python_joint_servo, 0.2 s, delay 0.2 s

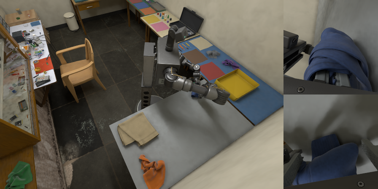R joints 91 23 -125 111 -33 -11 -8, 453 -75 813, 5 39 -92, -3 -92 -40, 110. L joints 28 17 -45 87 -58 8 116, 423 -62 820, -11 -96 -26, -4 27 -96, 7. Torso joints 732. Base. Camera -115 -977 2038, -3 56 -83, 100 7 1
right.servo_j([1.583, 0.394, -2.181, 1.934, -0.577, -0.189, -0.131])
right.gripper.move(0.110)
left.servo_j([0.496, 0.303, -0.786, 1.525, -1.013, 0.142, 2.032])
left.gripper.move(0.007)
torso.move(0.732)
base.move(0.000, 0.000, 0.000)

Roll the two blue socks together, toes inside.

right.servo_j([1.591, 0.367, -2.186, 1.934, -0.610, -0.191, -0.105])
left.servo_j([0.500, 0.325, -0.775, 1.536, -1.024, 0.157, 2.041])
left.gripper.move(0.009)
